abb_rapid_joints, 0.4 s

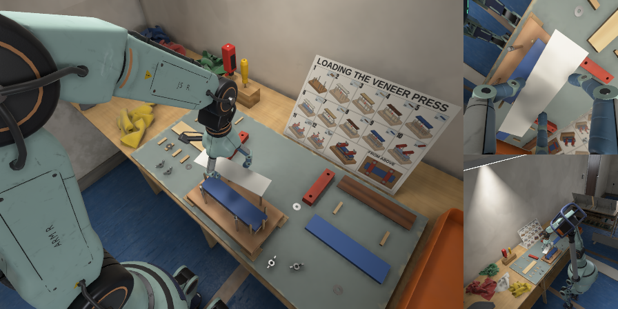R joints -4 3 123 0 45 -2, 357 29 178, 1 1 -100, 99 12 1, 83, tips 0 -37 146, 47 31 146, -46 31 146. Torso joints 262. Base. Camera 91 -270 741, 43 43 -79, 64 -76 -7
MoveAbsJ [-4.3,2.9,123.0,-0.3,44.9,-2.4], vmax, fine, tool0;
g_MoveTo 82.9;
Set_thumb [0.0,-36.5,146.2];
Set_index [46.7,31.2,146.2];
Set_middle [-46.2,31.1,146.2];
Set_torso [261.5];
Set_base [0.0,0.0,0.0];

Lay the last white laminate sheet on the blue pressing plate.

MoveAbsJ [-0.8,1.4,128.9,0.1,41.0,3.4], vmax, fine, tool0;
g_MoveTo 68.3;
Set_thumb [0.0,-28.5,144.1];
Set_index [47.1,27.7,146.3];
Set_middle [-46.4,27.0,146.4];
Set_base [-0.1,-0.1,0.0];
